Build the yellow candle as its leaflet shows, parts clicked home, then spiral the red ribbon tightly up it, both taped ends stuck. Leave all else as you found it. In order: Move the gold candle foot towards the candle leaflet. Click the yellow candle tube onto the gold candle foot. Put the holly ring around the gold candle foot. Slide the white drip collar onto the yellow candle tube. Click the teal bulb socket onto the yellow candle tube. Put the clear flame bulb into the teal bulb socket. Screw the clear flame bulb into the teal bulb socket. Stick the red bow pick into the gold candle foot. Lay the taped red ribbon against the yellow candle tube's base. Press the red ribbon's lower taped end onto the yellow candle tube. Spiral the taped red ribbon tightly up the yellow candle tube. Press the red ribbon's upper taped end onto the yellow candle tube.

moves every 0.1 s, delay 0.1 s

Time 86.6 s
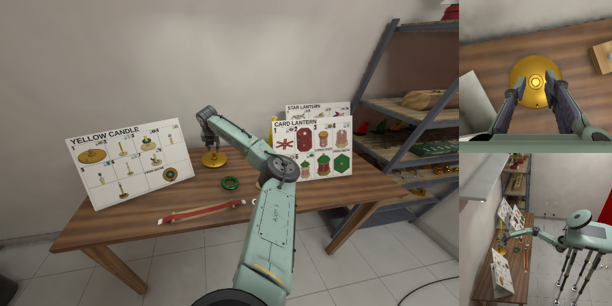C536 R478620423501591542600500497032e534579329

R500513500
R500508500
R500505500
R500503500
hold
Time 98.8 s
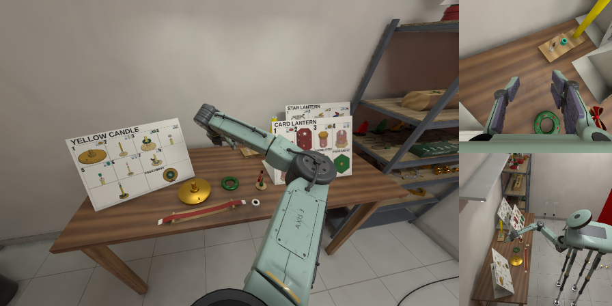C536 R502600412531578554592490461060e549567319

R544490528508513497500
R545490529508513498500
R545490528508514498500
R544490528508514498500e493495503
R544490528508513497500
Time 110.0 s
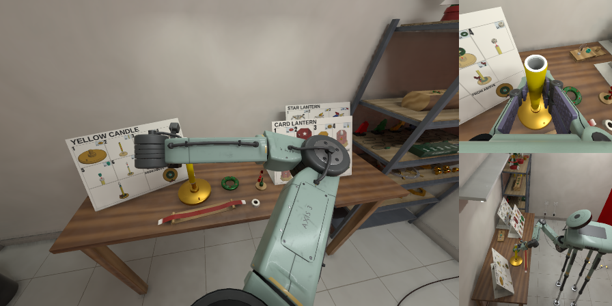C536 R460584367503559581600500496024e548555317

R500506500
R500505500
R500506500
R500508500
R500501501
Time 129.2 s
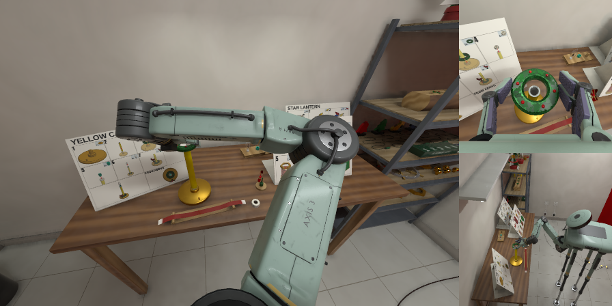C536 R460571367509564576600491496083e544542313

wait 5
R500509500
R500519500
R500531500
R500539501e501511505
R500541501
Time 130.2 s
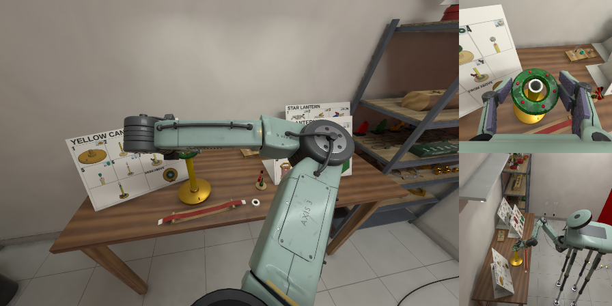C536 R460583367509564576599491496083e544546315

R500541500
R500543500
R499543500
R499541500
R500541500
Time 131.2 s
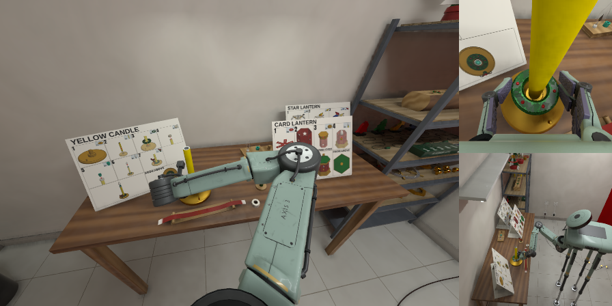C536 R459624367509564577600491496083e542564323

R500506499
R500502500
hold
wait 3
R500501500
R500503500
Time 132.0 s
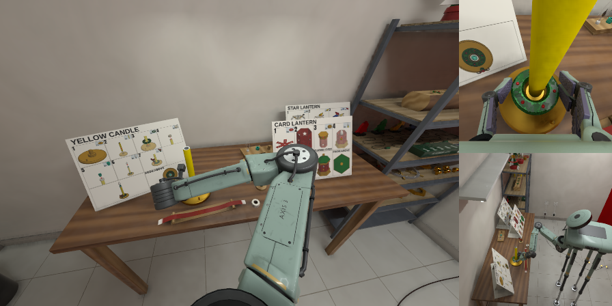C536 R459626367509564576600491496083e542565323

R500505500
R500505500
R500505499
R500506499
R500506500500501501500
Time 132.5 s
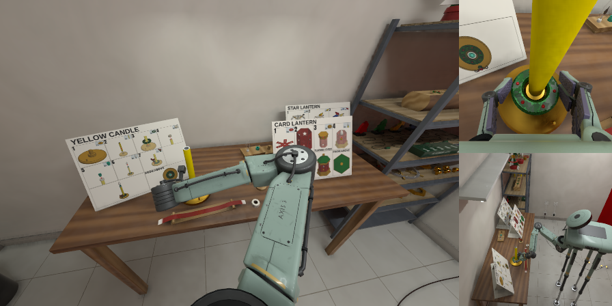C536 R459629367509564576600491496083e541566324

R500505500
R500505500500500500500
R500505499
R500504500
R500504500
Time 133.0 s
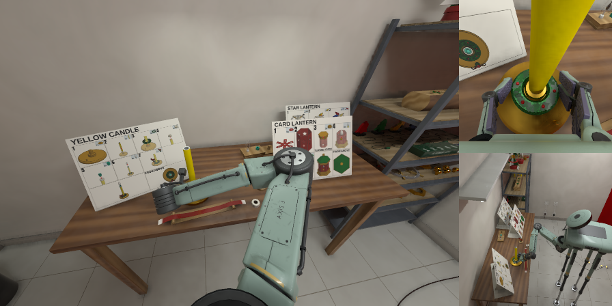C536 R459631367509564577600491496083e541568325

R500500500
hold
hold
hold
hold
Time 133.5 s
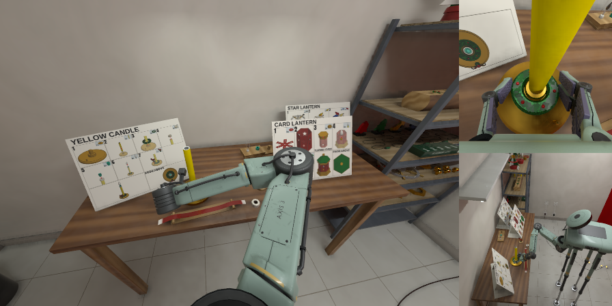C536 R459631367509564576600491496083e541568324

hold
R500500500500500500521
hold
hold
R500500500
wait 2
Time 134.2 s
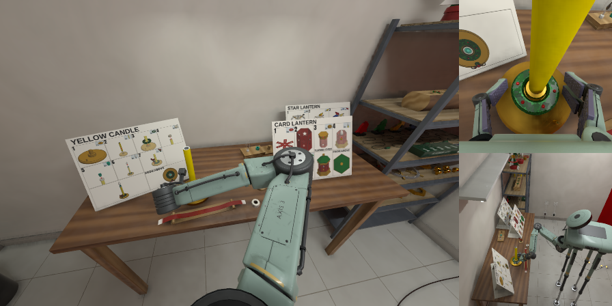C536 R459631367509564576600491496105e541568324

hold
hold
R500496500
R500490500
R500483495
R500475485
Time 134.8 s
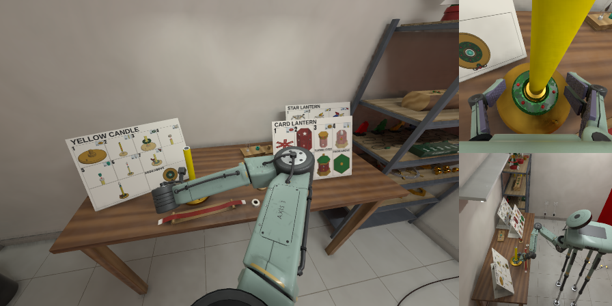C536 R459628367509564576600491495105e541566324

R502472477499501501500
R506475472497502501500
R515485475494504502500
R527494481490506504500
R538501488488507505500
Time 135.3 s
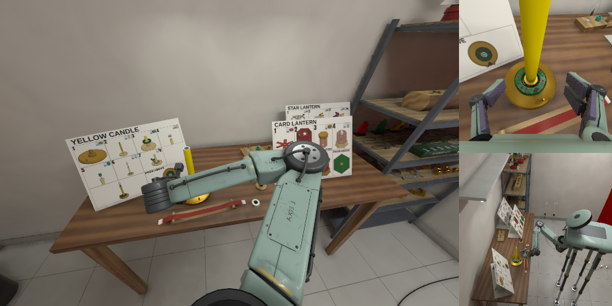C536 R464616354510569572599494492105e549562318

R547503492488507504500
R550502495490506503500
R544501497493504503500e539506459
R543501498494504502500
R544501498494504502500
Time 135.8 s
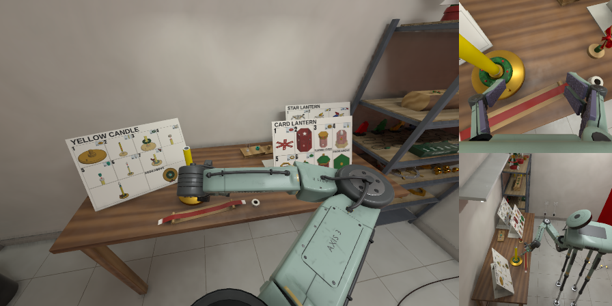C536 R488617351511581557598499483105e572566297

R547502498495504501500
R549501498495504501500
R550501498495503501500
R549501499495503502500
R543501499495503501500e512504463
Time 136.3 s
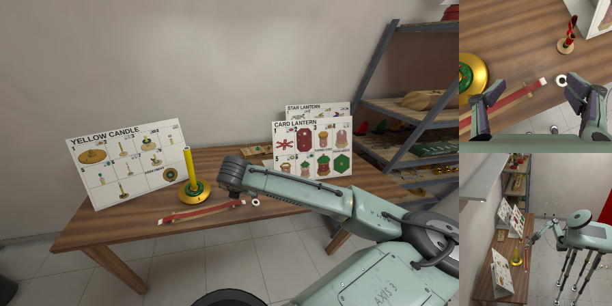C536 R514618349512587548597500477105e585572271

R531500499497503501500e506500475
R520500499498502500500
R510500500
R505500500
R502500500
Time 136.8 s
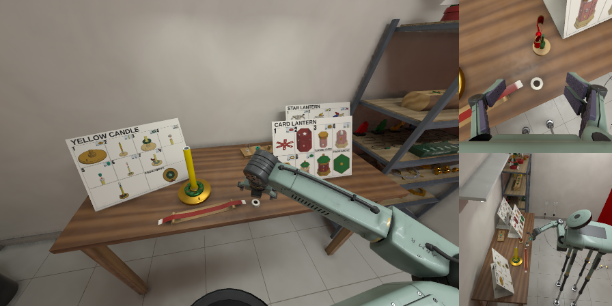C536 R526618349512589544596500474105e587573263

hold
hold
hold
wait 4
R500512500500500500460
R500525500500501500460
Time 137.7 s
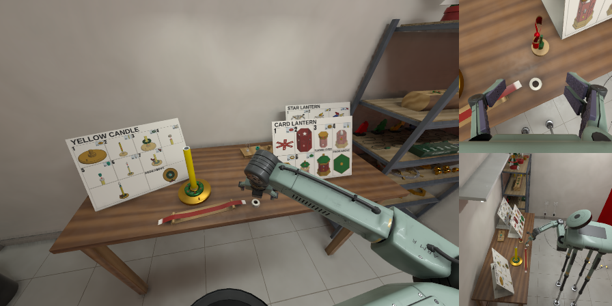C536 R527618349512589544596500473105e587574263

R499530499500501500460
R499528499500500500460
R500520499500500500460
R500514499500500500465
R500507500
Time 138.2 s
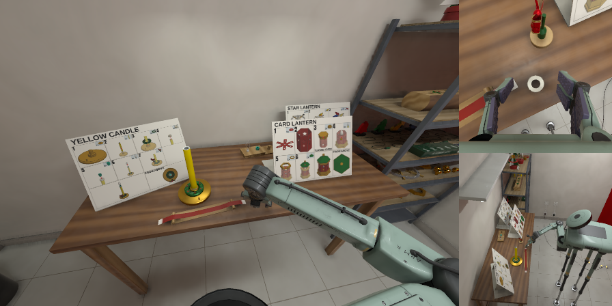C536 R527632349513589544596500473071e587580263

hold
hold
hold
R500500500500500500460
R500500500500500500460
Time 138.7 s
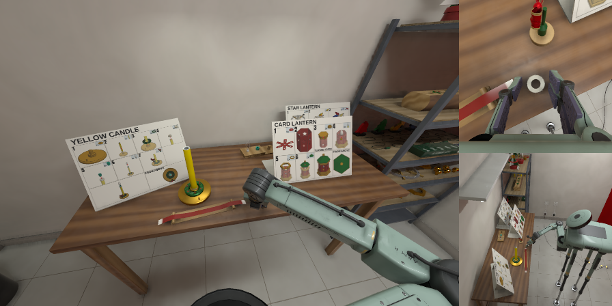C536 R527633349513589544596500473049e587581263

R500500500500500500460
R500500500500500500461
hold
hold
hold
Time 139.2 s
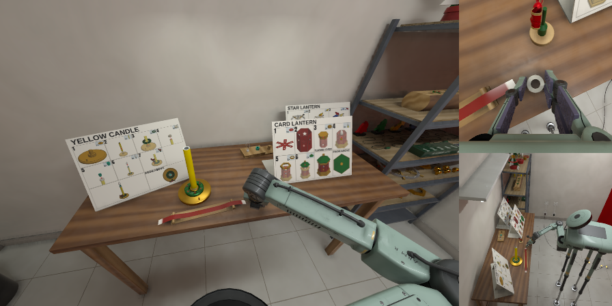C536 R527633349513589544596500473033e587581263

hold
hold
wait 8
R500496500
R500491500
R498479500
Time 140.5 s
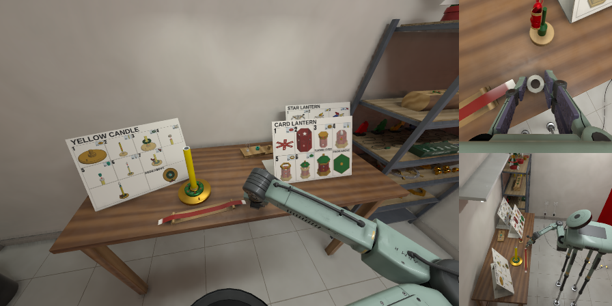C536 R527632349513589544596500473033e587580263

R494468500499499500500
R484463502499497500500e495476515
R473462504500496500500e493476523
R467462505500495500500e489475529
R465462505499494500500e486475531
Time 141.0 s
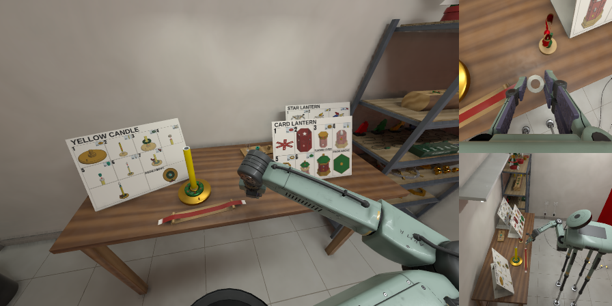C536 R518614350511589544597500477033e584568272

R465462504499494500500e485475529
R464462504500494501500e482476528
R465463505500495501500e481476527
R465464505500495500500e479476527
R466464505500494500500e477477525
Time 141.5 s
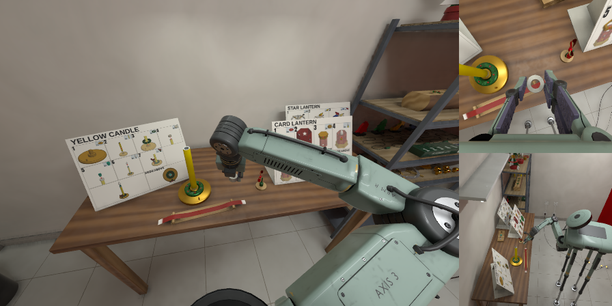C536 R499594352506590544599500487033e574555288

R465463505500494500500e476477523
R466464505500494500500e475478521
R468468505500494500500e476481519
R470471506500494501500e477484517
R471474507500493501500e478486515
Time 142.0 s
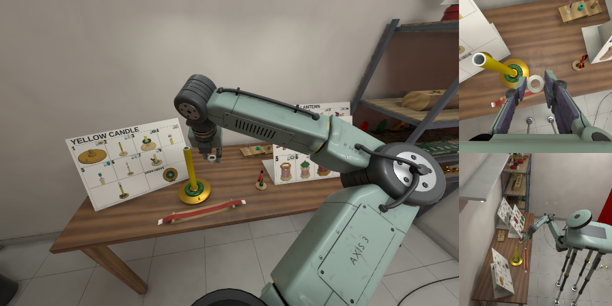C536 R481575355501590544600499498033e561543299

R468477511500489500500e477490517
R464478515501485500500e475493520
R467485517501485500500e479499519
R473495516502485501500e484505516
R482506512501489501500
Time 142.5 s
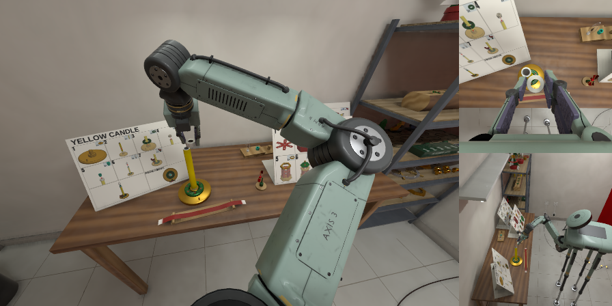C536 R464564362491590543598499521033e549541309

R490513508501493500500
R496514504
R499512501
R500507500
R500503500
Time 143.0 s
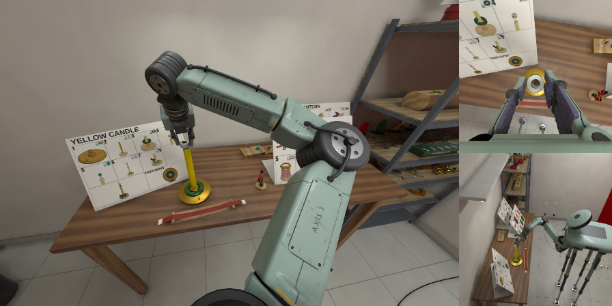C536 R459570365487589543595499530033e548544311

R501502500
hold
R500500500
hold
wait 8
R501501501500500501500
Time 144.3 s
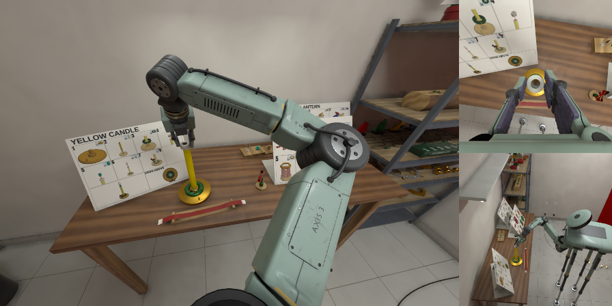C536 R460570365487589543595499530033e549545311

R501502502
R501504503
R501505502501499500500
R501505501
R501505500500500500500
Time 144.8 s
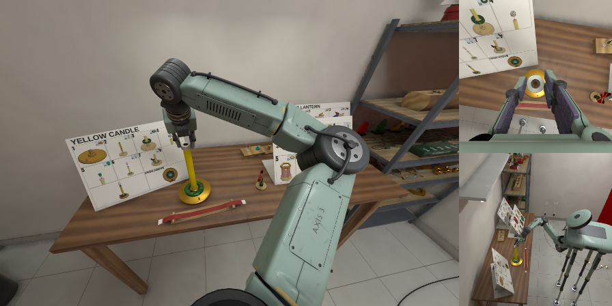C536 R460572366486589543595500531033e550546311

R500506500
R499506500
R500506500
R500505500e502500499
R500504500e502499498
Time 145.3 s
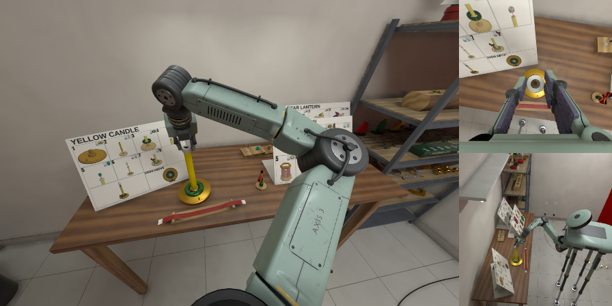C536 R460575366486589543595500531033e550548312

R500503500
R500500500
hold
hold
hold
hold
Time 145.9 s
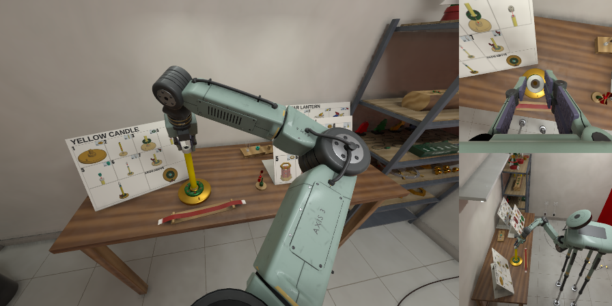C536 R460575366486589543595500531033e550547311

hold
R500500500500500500527
hold
hold
hold
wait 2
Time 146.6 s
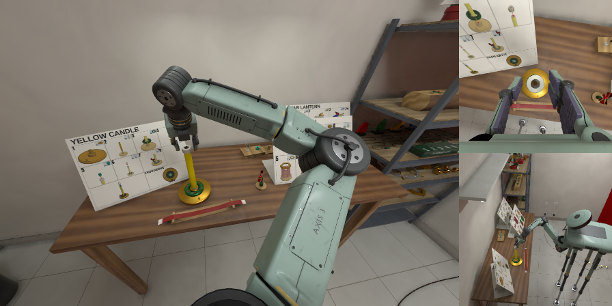C536 R460575366486589543595500531058e550547311

hold
hold
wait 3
R500495499
R501487497
R503481499501502500500
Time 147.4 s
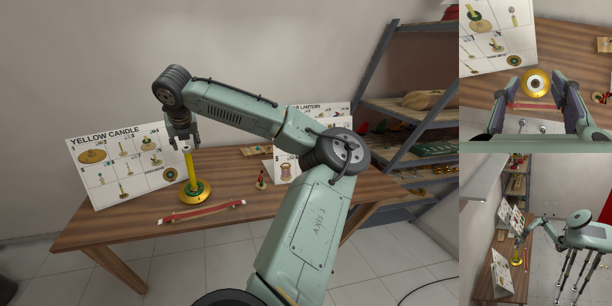C536 R460573365486589543595500531060e550546311

R506479506503504501500
R510485517505507501500e498506505
R514497530506511501500
R519511535507513501500
R525521532507511501500
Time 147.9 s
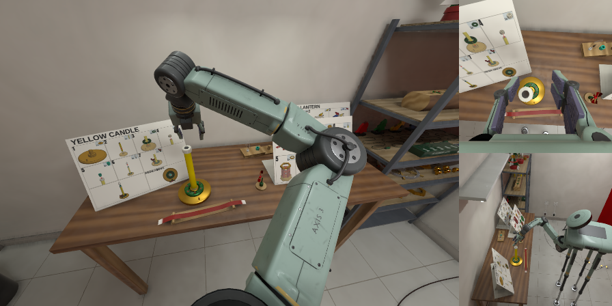C536 R467569376492585552599500516060e550548312

R527526524505508500500
R524527517504506500500
R524528513503504500500
R526531512502503501500e519518490
R528534512502503501500
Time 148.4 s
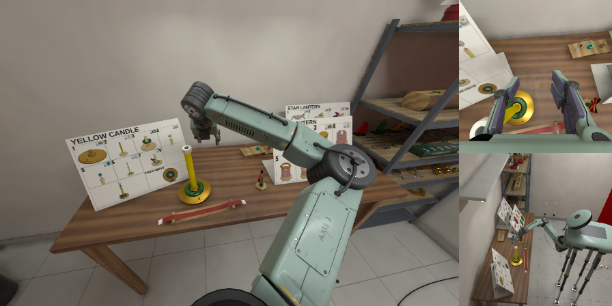C536 R481584386497581558600500505060e559558309

R529536512502503500500
R529537511502502500500
R530538511502502500500
R526533509502502500500
R519525507501502500500e510512490
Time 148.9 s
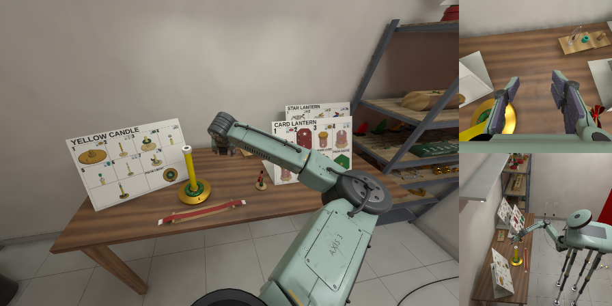C536 R496603392500579561600500501060e568571302

R512515504
hold
hold
hold
hold
B501502498
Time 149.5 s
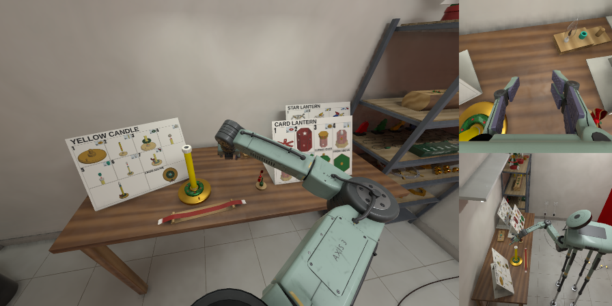C536 R499607393500579562600500500060e570572301

B503507494
B507514488
B511521483
B514527478
B516532474
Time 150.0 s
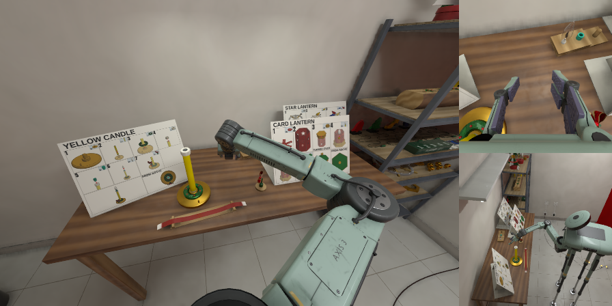C536 R499606393500579562600500500060e570572301

B518536470
B520538468
B521540466
B521540466
B520538468
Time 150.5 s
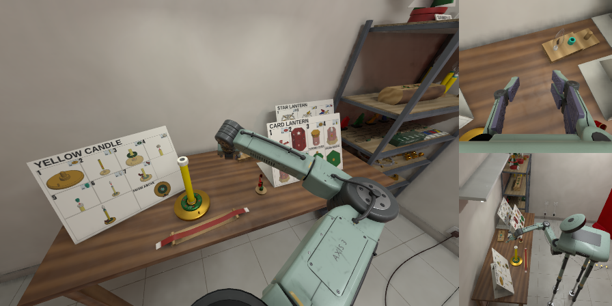C536 R499607393500579562600500500060e570572301

B518535470
B517532473
B514527477
B511521482
B507515487
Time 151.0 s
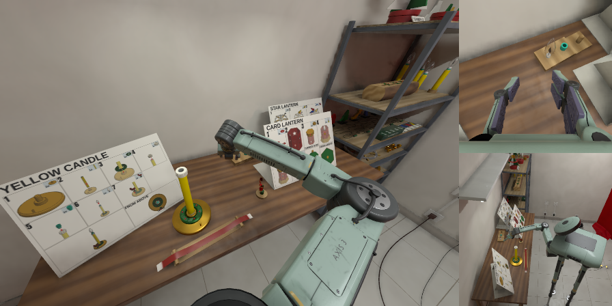C536 R499607393500579562600500500060e570572301

B504508494
hold
hold
hold
R500500500
